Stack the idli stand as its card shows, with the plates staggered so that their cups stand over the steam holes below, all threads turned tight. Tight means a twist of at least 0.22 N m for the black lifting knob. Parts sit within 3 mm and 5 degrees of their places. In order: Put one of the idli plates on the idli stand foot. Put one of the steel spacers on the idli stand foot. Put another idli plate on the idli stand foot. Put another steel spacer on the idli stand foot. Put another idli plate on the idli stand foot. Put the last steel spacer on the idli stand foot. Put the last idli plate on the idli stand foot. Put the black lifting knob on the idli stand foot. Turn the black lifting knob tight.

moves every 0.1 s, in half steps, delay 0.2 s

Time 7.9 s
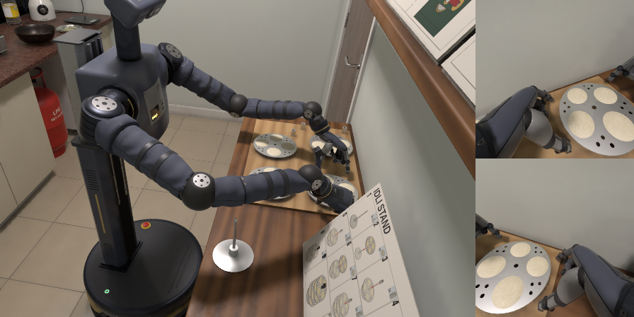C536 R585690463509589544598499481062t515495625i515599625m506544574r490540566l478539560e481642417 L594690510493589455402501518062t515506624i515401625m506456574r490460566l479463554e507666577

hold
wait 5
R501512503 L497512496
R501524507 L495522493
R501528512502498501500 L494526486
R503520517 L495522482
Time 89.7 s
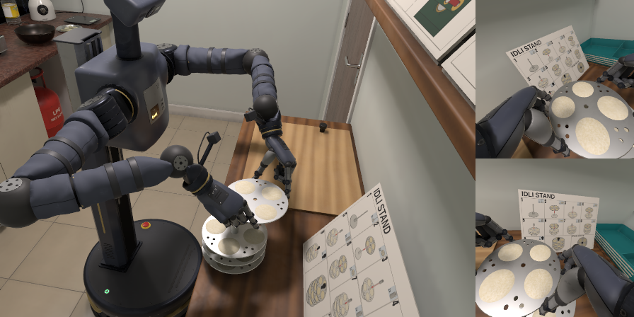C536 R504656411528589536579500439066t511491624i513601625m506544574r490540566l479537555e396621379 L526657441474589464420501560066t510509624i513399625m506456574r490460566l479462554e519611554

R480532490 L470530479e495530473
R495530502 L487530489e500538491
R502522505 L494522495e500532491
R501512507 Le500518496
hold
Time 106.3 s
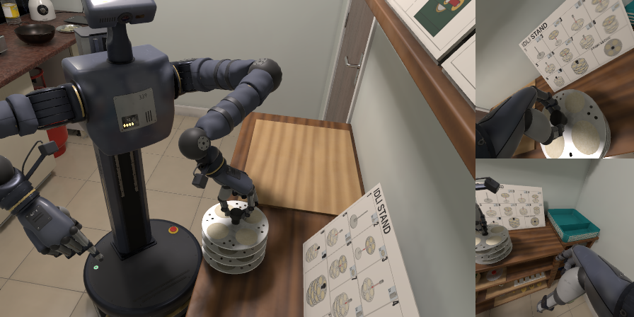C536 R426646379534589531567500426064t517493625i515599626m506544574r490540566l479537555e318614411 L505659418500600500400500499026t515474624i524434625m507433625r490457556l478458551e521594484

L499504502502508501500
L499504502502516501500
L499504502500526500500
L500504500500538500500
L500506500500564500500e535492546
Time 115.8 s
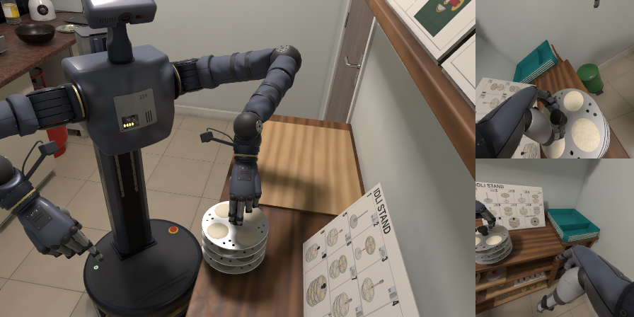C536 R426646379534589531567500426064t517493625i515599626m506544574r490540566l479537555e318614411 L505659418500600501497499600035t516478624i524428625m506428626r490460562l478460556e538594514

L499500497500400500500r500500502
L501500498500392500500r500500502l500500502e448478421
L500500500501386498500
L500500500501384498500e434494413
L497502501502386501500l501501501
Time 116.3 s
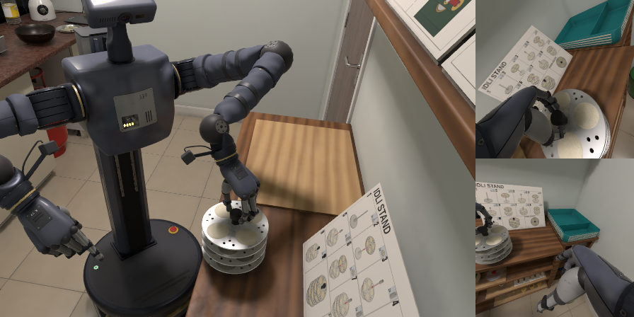C536 R426646379534589530567500426064t517493625i515599626m506544574r490540566l479537555e318614411 L505659418499600500427500569035t516478624i524428625m506428626r490460565l478460558e529587500

L497500501502386501500e437516424
L497500501503406499500
L497500501503450499500
hold
hold
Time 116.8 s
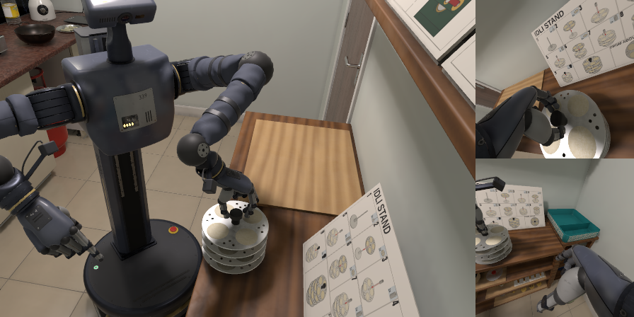C536 R425646379534589530567500426064t517493625i515599626m506544574r490540566l479537555e318614411 L505659418501600499404501472035t516478624i524428625m506428626r490460566l479461560e514588481

hold
hold
L500500500499504502500t499496500i500505500m500506500
L499500502499508502500
L501500503500512500500t500496500i500505500m500506500
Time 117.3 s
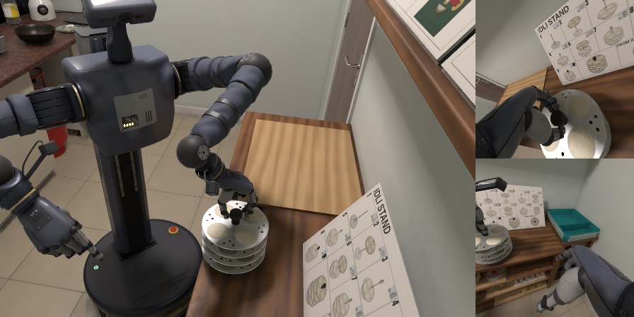C536 R426646379534589531567500426064t517493625i515599626m506544574r490540566l479537555e318614411 L505659418500600500404500471035t516478624i524428625m506428626r490460566l479461560e513589480

L500500500500518500500t500501500i500505500m500501500
L500500500500526500500t500495499i500503499m500503499l500500499
L500500500500538500500t500488497i499505498m500506497r500500497l500500498
L500500500500566500500t501482496i499507498m500508497l501500497e531484540
L500500500500594500500t500483496r500500497
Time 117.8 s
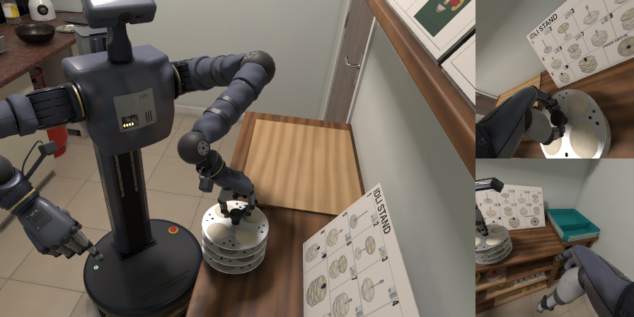C536 R426646379534589531567500426064t517493625i515599626m506544574r490540566l479537555e318614411 L505659418500600500401500488028t516476624i524433625m506433626r490460566l479461559e515588482

L499498502500608500500i499507498m500508497r500500497l501500497e558492576
L502500501500610500500i499508498r500500497
L500500500500610500500r500500497l500500498e559514583
L500498500499608502500r500500497l500500498
L499500502499598502500e540520567
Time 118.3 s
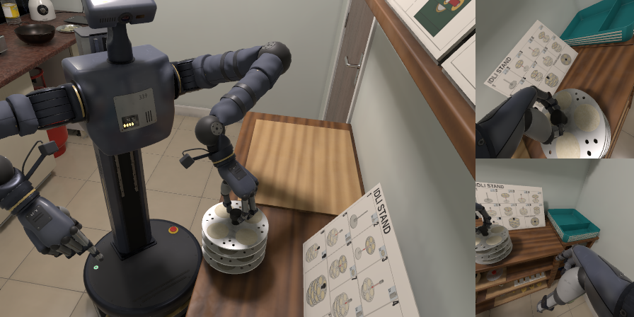C536 R426646379534589531567500426064t516493625i515599626m506544574r490540566l479537555e318614411 L505659418500600501428500569026t516474624i524433625m506434625r491460561l480461555e528587498

L499500502499588502500r500499497l500499498e527514549
L500498500500580500500
L500498500499576502500
L500498500499574502500r499499499l500499499
L500498500499576502500t500486496i499507498e521580502
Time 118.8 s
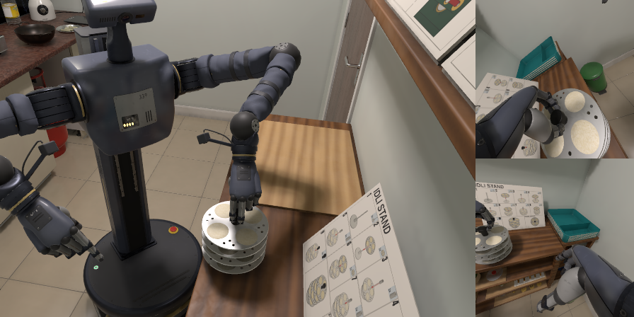C536 R426646379534589531567500426064t517493625i515599626m506544574r490540566l479537555e318614411 L505659418501600501503499600026t515474624i524433625m506433625r491459557l479460552e538592513

L500498500500582500500m500508497r499499499l500499499e517610484
L500498500500588500500t500488497m500507498r500499499l500499499e503606466
L502500501498596499500t500489497i499505498m500506498r500498499
L499498502498604499500
L499498502500610500500t500488497i499507499m500507498
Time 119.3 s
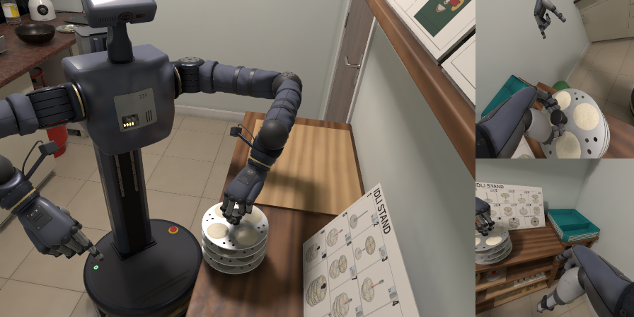C536 R426646379534589530567500426064t517493625i515599626m506544574r490540566l479537555e318614411 L505659418500600501570500571026t515474624i524433625m506433625r490458556l478459551e542613511

L500498500500608500500t500490498i499506499m500507498
L499498502500574500500t500489498i499507499e460496433
L499498502500532500500t500487497m500508497
Lt499485496i499507498
Lt499489497i499505499m500505498
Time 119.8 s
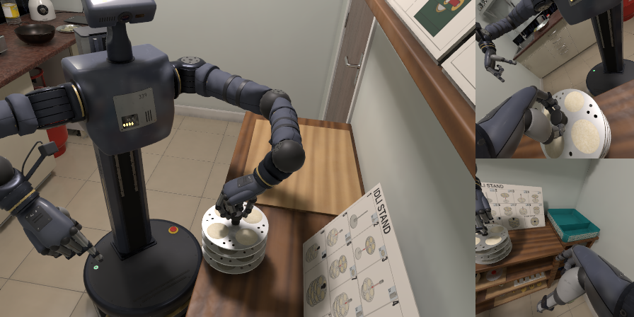C536 R426646379534589531567500426064t516493625i515599626m506544574r490540566l479537555e318614411 L505659418499600500600501500026t516475624i524433625m506434626r490457556l478458551e532619491

Lt499490498i499504499
L499500502501488498500t500496499i500502499m500502499
L499500502501470498500t501501500i500499500m500500499
L502500501500438500500t501502500i500498500m500498500e536500554
L502500501500408500500t501503500i500497500m500497500
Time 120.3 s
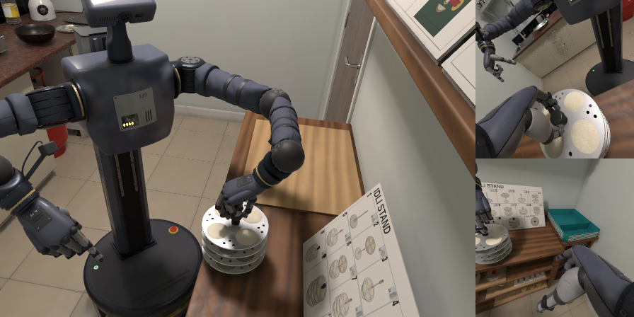C536 R425646379534589531567500426064t516493625i515599626m506544574r490540566l479537555e318614411 L505659418500600500600500502027t514475624i524433625m506433625r490457556l478458551e532619491

L501500503498392499500t501503500i500497500m500497500e545478589
L499498502498390499500t500502500i500497500m500498500e533450581
L497498501497402501500i500498500e516420562
L498498499497416501500m500498500r500501502l500501501e499404538
L500500500499424502500r500502506l501502505
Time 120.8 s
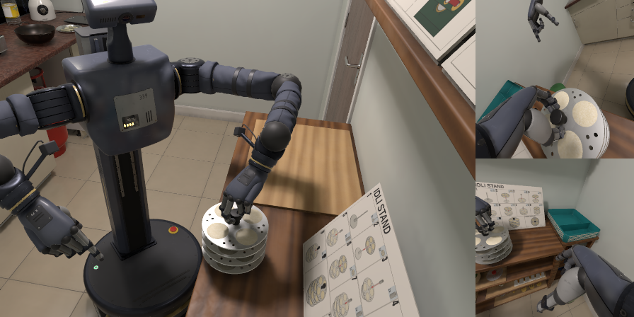C536 R426646379534589530567500426064t517493625i515599626m506544574r490540566l479537555e318615411 L505659418501600501564499577035t515479624i524429625m506429625r490457556l478458551e541614509

L502500501499426502500t500499500m500499500r500501505l500501504
L501500503500426500500r500501503l500501503
L500498500500426500500r500502504l500500502
L498500499500420500500
L498500499500410500500
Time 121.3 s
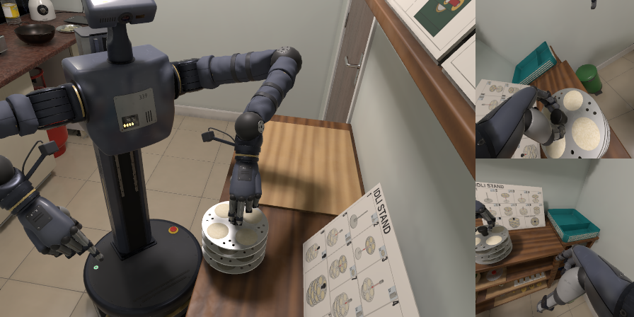C536 R426646379534589530567500426064t517493625i515599626m506544574r490540566l479537555e318614411 L505659418500600500499500600035t515478624i524428625m506428625r490459561l478460555e539595514

L498500499500402500500r500500502l500500502
L501498498500394500500e447474422
L501500498501388498500r500499501
L498500499503384499500r500499501l501500501e433490411
L497500501502384501500l501500501
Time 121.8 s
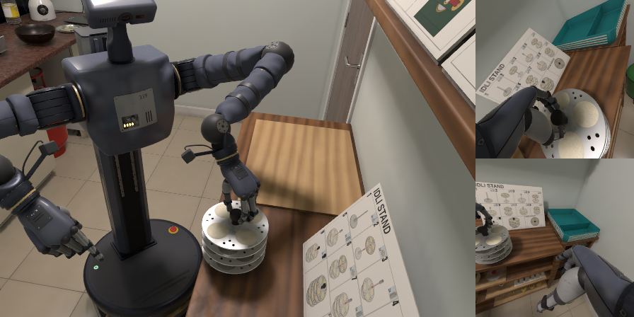C536 R426646379534589530567500426064t517493625i515599626m506544574r490540566l479537555e318614411 L505659418499600499423500564035t515478624i524428625m506428625r490461565l478460558e530588501

L499500502502386501500e438514422
L497502501503400499500l500501501
L497502501503440499500
hold
hold
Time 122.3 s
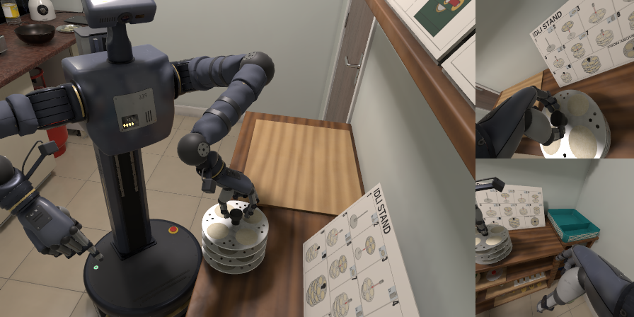C536 R426646379534589530567500426064t517493625i515599626m506544574r490540566l479537555e318614411 L505659418501600499404501473035t515478624i524428625m506428625r490460566l479461559e515589481

hold
hold
L498500499500504500500t500495500i500505500m500505500
L500500500500508500500
L499498502499514502500i500505500m500505500
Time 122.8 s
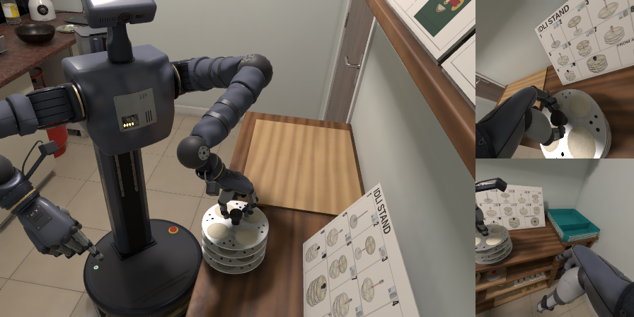C536 R426646379534589530567500426064t517493625i515599626m506544574r490540566l479537555e318614411 L505659418501600500405500470035t515478624i524428625m506428625r490460566l478461560e514590480

L501498503499518502500t500501500i500505500m500505500
L502500501500526500500t500496499i500502499m500502499
L500500500500538500500t500489497i499505498m500504498r500500497l501499498
L498500499500566500500t500481495i499506498m500506497e530482539
L500498500500594500500i499508498r500500497l501499497
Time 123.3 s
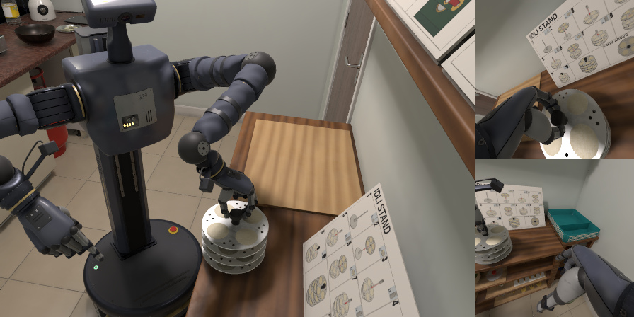C536 R426646379534589531567500426064t517493625i515599626m506544574r490540566l479537555e318614411 L505659418500600500401500488028t516476625i524433625m506433625r490460566l478461560e516589482

L502498501500608500500m500507497r500500497l501500497
L502498501500610500500r500500497e562504582
L500498500499610502500r500500497l500500498
L500498500499608502500r500500497l500500498e553522582
L499498502497598501500e538516568
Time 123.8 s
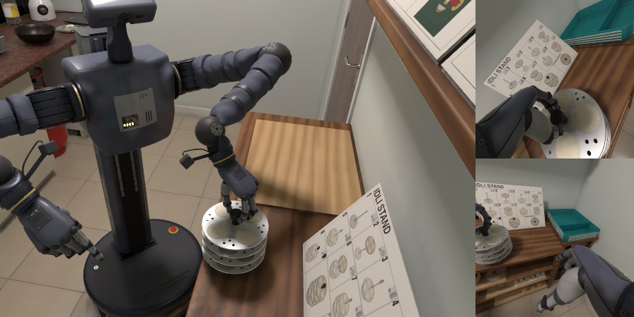C536 R426646379534589531567500426064t517493625i515599626m506544574r490540566l479537555e318614411 L505660418500600501428500569026t516474624i524433625m506433625r490460561l479460555e528587498

L499498502497586501500r500499497l500499498
L500498500500580500500
L500498500500576500500e520532523
L500498500499574502500r499499499l500499498
L500498500499576502500e521580502
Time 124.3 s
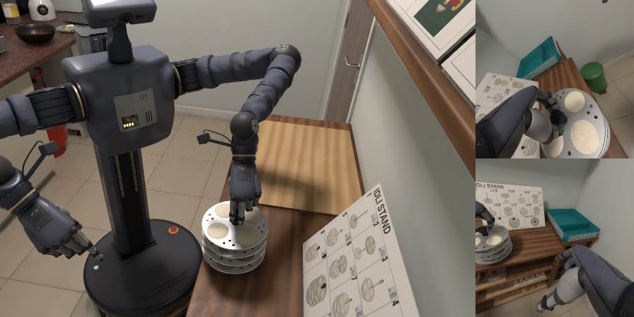C536 R426646379534589531567500426064t517493625i515599626m506544574r490540566l479537555e318614411 L505660418500600500496500600026t515473624i524433625m506433625r490459558l479459553e538593513

L500498500500580500500e518608487
L500498500500584500500r500499499e503602466
L500498500500594500500
L499498502500604500500
L499498502498608499500
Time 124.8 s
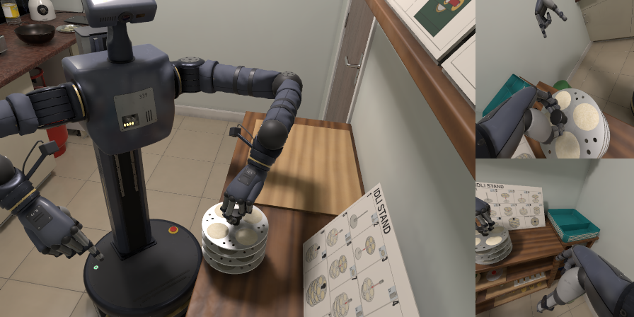C536 R426646379534589530567500426064t516493625i515599626m506544574r490540566l479537555e318614411 L505660418500600501569500572026t515473624i524433625m506433625r490458556l478459551e542613511

L500498500498610499500
L499498502500580500500
L499498502500536500500
hold
hold
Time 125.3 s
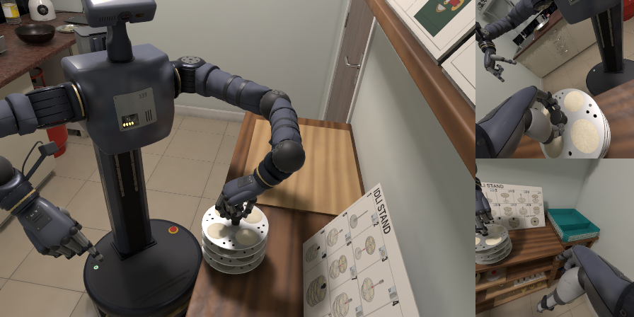C536 R426646379534589531567500426064t516493625i515599626m506544574r490540566l479537555e318614411 L505660418499600500600501497026t515474624i524433625m506433625r490458556l478458551e532620491

L499498502501484498500t501486496m500507498r500499500e512492512
L499498502501464498500t501494499i499503499m500503499
L501498503501430498500t501500500i500499500m500499500r500501500
L502500501500402500500t501501500i500498500m500498500r500501500e546490583
L502500501498390499500t501502500i500497500m500497500
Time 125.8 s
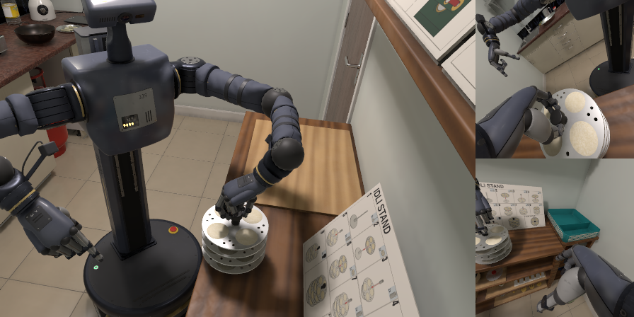C536 R426646379534589531567500426064t517493625i515599626m506544574r490540566l479537555e318614411 L505660418500600500599500514027t514475624i524433625m506433625r490457556l478458551e533619494

L499498502498392499500t501502500i500497500e530446575
L498498499497404501500e514414558
L500500500497418501500r500500502l500501501e497402534
L499500502499426502500t500501500m500499500r500500504l500501503
L499498502499426502500r500501503l500501503
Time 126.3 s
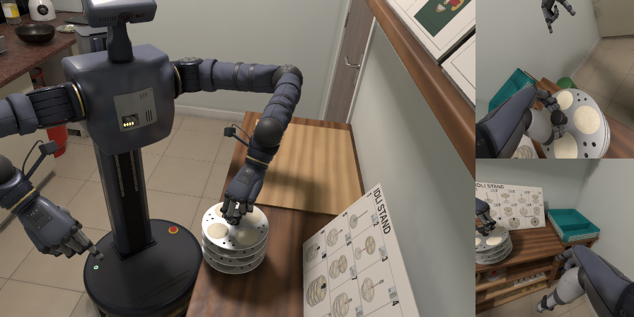C536 R426646379534589530567500426064t516493625i515599626m506544574r490540566l479537555e318614411 L505660418500600500548499588033t515477624i524429625m506429625r490458556l478459551e542608512

L500500500500426500500r500501506l501501506
L500500500500426500500t500501500
L500500500500418500500r500501505l500500503
L500500500500408500500r500500502l500500502
L499498497501400498500r500500502
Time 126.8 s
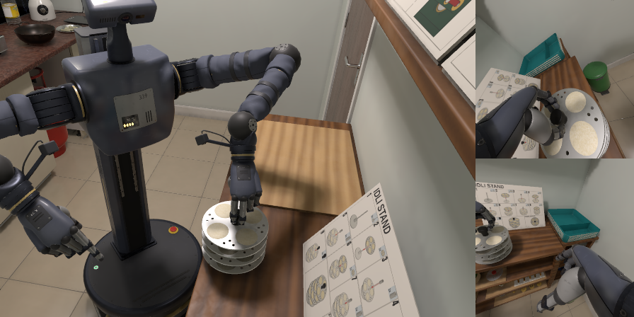C536 R426646379534589530567500426064t516493625i515599626m506544574r490540566l479537555e318614411 L505660418500600500483500598034t515478624i524429625m506428625r490459563l479460557e538592513

L499500497501392498500
L499500497500388500500l500500501e440484414
L500500500500386500500
L499500502503384499500
L497502501502384501500e438518422
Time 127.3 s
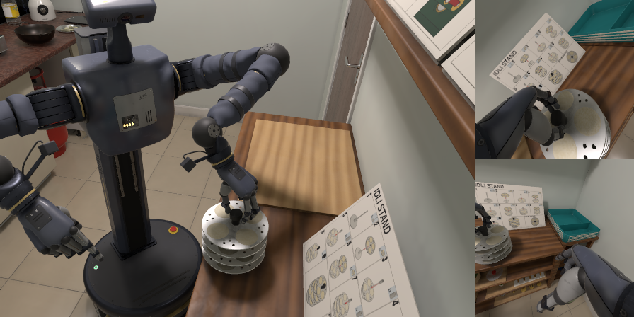C536 R426646379534589530567500426064t517493625i515599626m506544574r490540566l479537555e318614411 L505659418500600499410500543035t515478624i524429625m506428625r490459566l478460559e527587496

L497502501502406501500
L497500501502450501500
L499500502502486501500
hold
hold
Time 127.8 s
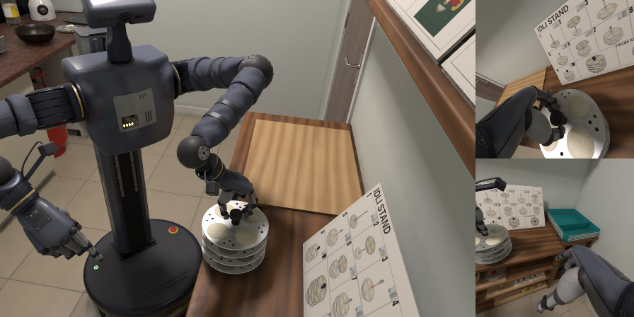C536 R425646379534589531567500426064t516493625i515599626m506544574r490540566l479537555e318614411 L505659418500600499405500470035t515478624i524429625m506428625r490459566l478460559e514590480

hold
L498500499500504500500t500497500i499503500m500503500
L499500502500508500500t500495500i499504500m500505500
L501500503500514500500i500504500
L500500500500518500500t500499500i500504500m500505500
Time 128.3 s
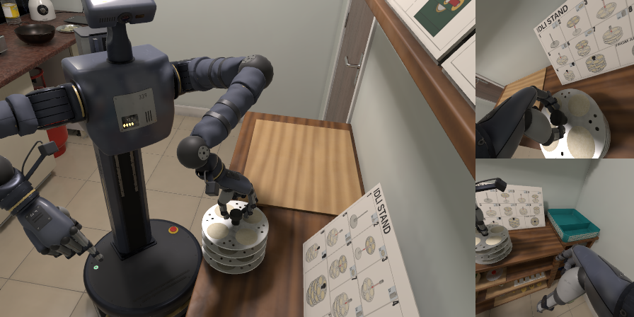C536 R425646379534589531567500426064t516493625i515599626m506544574r490540566l479537555e318614411 L505660418500600500404500472032t515477624i524430625m506430625r490459566l478460559e514590480

L500500500500526500500i501500500m500501500
L500500500500538500500t500493498i499503499m500503498r500500499l501500499
L500500500500566500500t500485497i499505499m500505498r500500497l501500497e531482542
L500500500500594500500t500482495i499508498m500507497
L502498501500608500500r500500497e558492576
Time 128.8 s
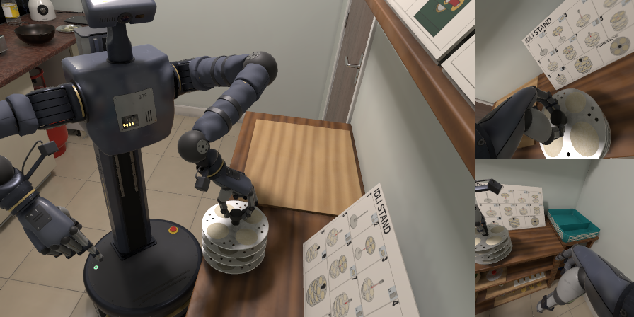C536 R425646379534589531567500426064t516493625i515599626m506544574r490540566l479537555e318614411 L505660418500600500400500498027t516475624i524432625m506433625r490459565l479460559e517589483

L502498501499610502500i499508498m500509498r500500497l500500498
L502498501499610502500t500484496l500500498e560514586
L500498500500608500500r500500497l500499498
L500498500500598500500m499508497r500500497l500499498e540520567
L500500500499588502500e528514552
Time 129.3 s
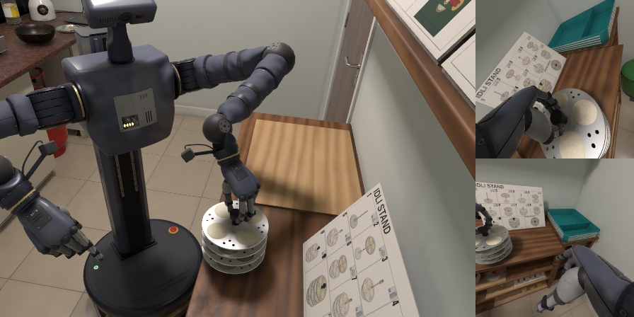C536 R426646379534589531567500426064t517493625i515599626m506544574r490540566l479537555e318614411 L505660418500600501443500582026t516474624i524433625m507433626r490460561l479460555e531588502

L500498500499580502500r500499497l500499498
L500498500499576502500
L500498500499574502500
L500498500499576502500i499508498r499499499l500499499e521580502
L500498500500580500500e516604486
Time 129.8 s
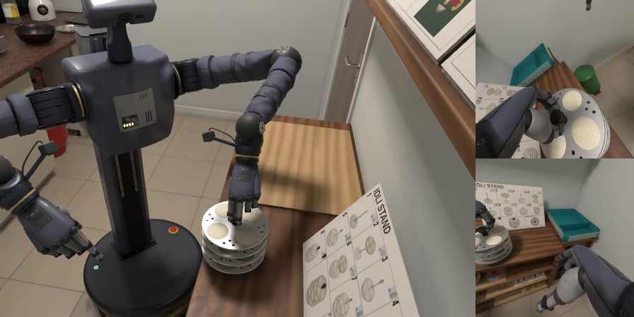C536 R426646379534589531567500426064t516493625i515599626m506544574r490540566l479537555e318614411 L505660418501600500517500599026t516474624i524433625m505433625r490459557l478459552e539595514

L502498501500584500500e504602473
L502498501500592500500
L500498500500602500500
L500498500500610500500
L500498500500610500500
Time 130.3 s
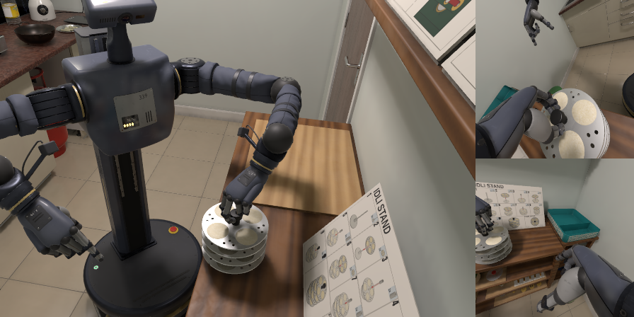C536 R426646379534589530567500426064t517493625i515599626m506544574r490540566l479537555e318614411 L505660418500600500581500558025t516473624i524433625m505433625r490458556l478458551e541616508

L499498502500578500500e459496430
L499498502500536500500
hold
hold
L499498502501484498500t499486496r500499499
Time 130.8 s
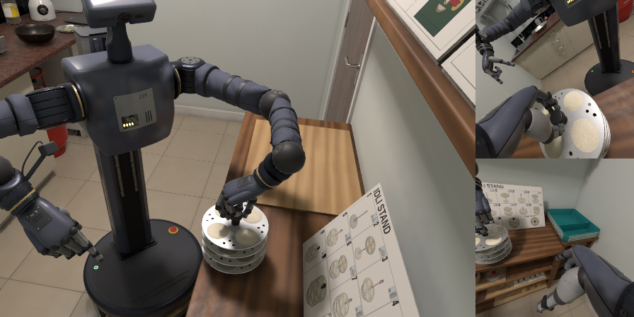C536 R426646379534589531567500426064t517493625i515599626m506544574r490540566l479537555e318614411 L505660418499600500600501497025t516474624i524433625m505433625r490458556l478458551e531619491

L499500502501464498500t500493499i499503499m500503499r500499500
L500500500499430497500t501500500i500499500m500499500r500501500e539498562
L502500501498402499500t501501500i500498500m500498500r500501500
L502500501500392500500t501502500i500497500m500497500e542476590
L500500500499392502500t501503500i500497500m500497500e529444572
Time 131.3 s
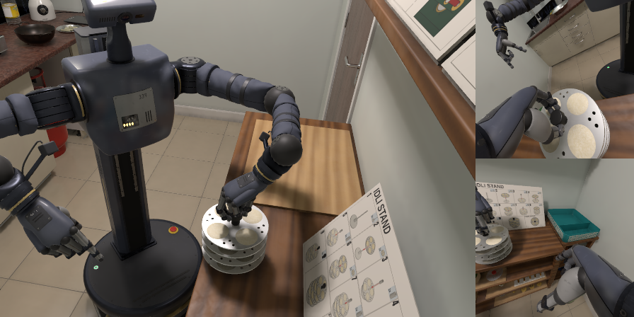C536 R426646379534589531567500426064t516493625i515599626m506544574r490540566l479537555e318614411 L505660418501600500595499533028t515475624i524432625m506432625r490458556l478458551e535619497

L498498499497404501500e513414555
L497498501497418501500r500500501e498404535
L501502503500426500500t500501500r500501504l500500503
L502498501500426500500r500501503l501502505
L500500500500426500500t499500500r500501506l501503506
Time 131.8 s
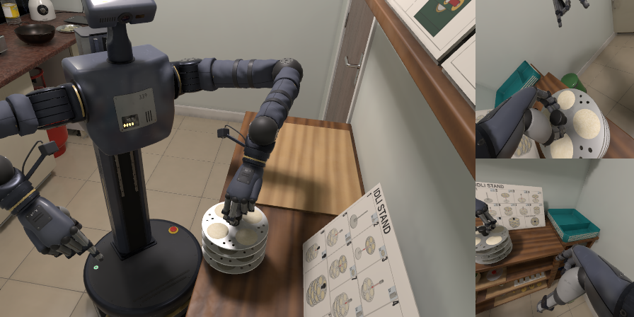C536 R425646379534589531567500426064t517493625i515599626m506544574r490540566l479537555e318614411 L505660418500600500536500593034t516478624i524429625m506429626r490459557l478458551e541604514

L500500500500426500500m501500500
L500500500500418500500r500501503l500500502
L499498497500408500500r500500502l500500502
L499500497500400500500r500500502
L498500499500392500500r500500502e448478421
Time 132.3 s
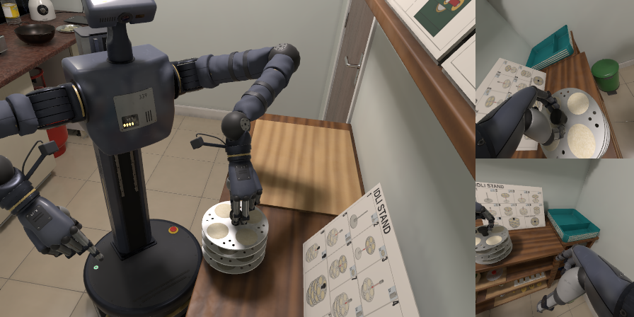C536 R426646379534589530567500426064t517493625i515599626m506544574r490540566l479537555e318614411 L505660418500600500467500594034t515478624i524429625m506429626r490460563l479460558e537592511

L500500500501386498500r500500502
L500498500503386499500e434492413
L498500499502386501500
L500500500503384499500
L499502502503406499500e452522440
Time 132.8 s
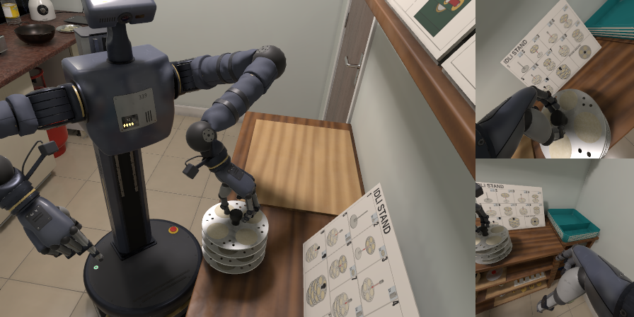C536 R425646379534589530567500426064t516493625i515599626m506544574r490540566l479537555e318614411 L505659418500600499403500523034t515478624i524429625m507429626r490460566l479461559e524587491

L496502503502450501500
hold
hold
hold
L500500500502504501500t500495500i500505500m500506500
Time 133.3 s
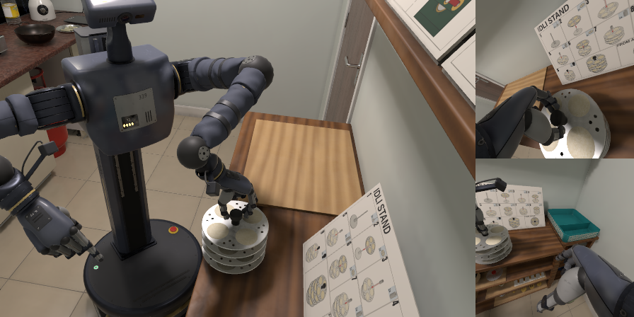C536 R426646379534589530567500426064t516493625i515599626m506544574r490540566l479537555e318614411 L505660418500600499405500470035t515478624i524429625m507429626r490460566l479460559e514591480

L500500500500508500500
L500500500500514500500t500495500i500505500m500506500
L499500502500518500500t500499500m500501500
L500500500500526500500t500493498i499503499m500504498r500499499
L500500500500538500500t500486496i499506498m499507497r500500497l500500498
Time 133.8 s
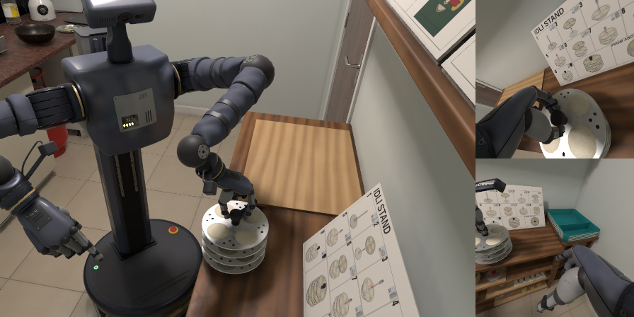C536 R425646379534589531567500426064t517493625i515599626m506544574r490540566l479537555e318614411 L505660418500600500403500477028t515476625i524433626m507433626r490460566l479460559e515590481

L500500500500566500500t501481495i499508498m499509497l501500497e532482543
L500498500500594500500r500500497
L502498501500608500500i499508498r500500497l501499498e558492576
L502500501499610502500m500508497r500500497l500500498
L500500500499610502500t500483496r500500497l500500498e558514585
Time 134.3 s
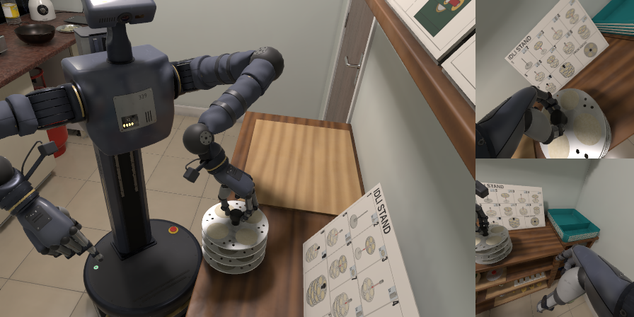C536 R425646379534589531567500426064t517493625i515599626m506544574r490540566l479537555e318614411 L505660418500600501406500535026t515474624i524433625m506434626r490460563l479460556e522588489

L499498502499608502500
L499498502500598500500r500499497l500499498e539518566
L499500502500588500500e526516546
L500498500499580502500
L500498500499576502500i499509498r500499498l500499498
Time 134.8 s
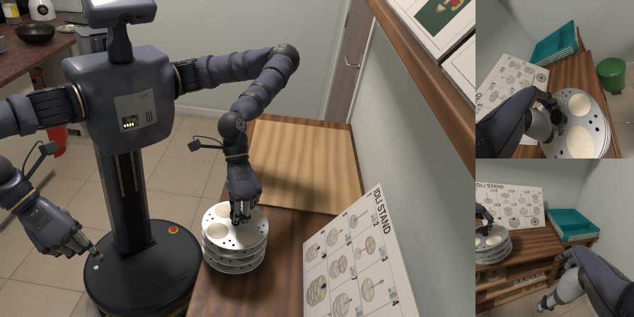C536 R426646379534589530567500426064t517493625i515599626m506544574r490540566l479537555e318615411 L505660418501600501475500597025t515474624i524433625m506433626r490460559l479460553e536591509

L500498500499574502500
L500498500499576502500e520578501
L500498500500580500500t500484495r499498499e515600487
L499498502500584500500e503602468
L499500502500592500500
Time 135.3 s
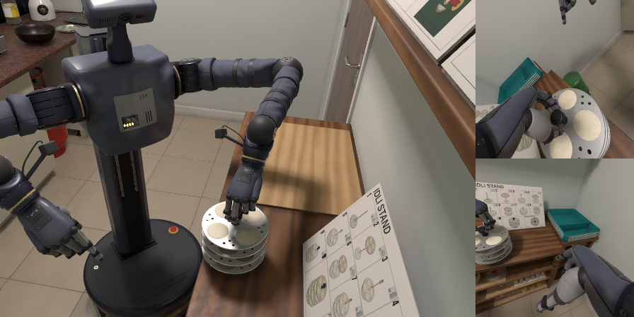C536 R426646379534589530567500426064t517493625i515599626m506544574r490540566l479537555e318614411 L505660418500600500537500593025t515474625i524433625m506433626r490459556l478458551e541603514

L499500502500602500500
L499498502500610500500
L499498502500610500500e449504405
L499498502500578500500
L499498502501536498500
